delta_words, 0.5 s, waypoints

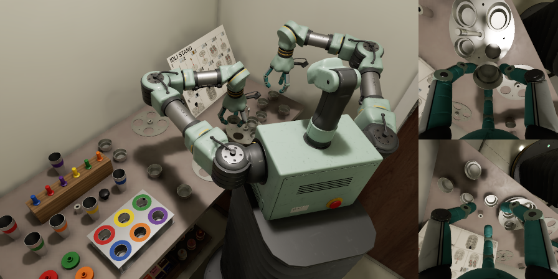R 326 777 1088, 0 100 0, -59 0 -80, 52, tips 0 -33 147, 29 17 147, -30 17 147. L 135 837 923, 7 99 11, 69 3 -72, 48, tips 0 31 146, 29 -17 146, -28 -16 146. Base. Camera 969, 3 72 70, 100 -4 0

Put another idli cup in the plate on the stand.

R left 90 down 93 away 38 tipaway 0 close 15t500505500i496498499m504497500 L right 28 down 45 away 2 tipaway 0 close 15t500493498i491505498m509505497 B500500500
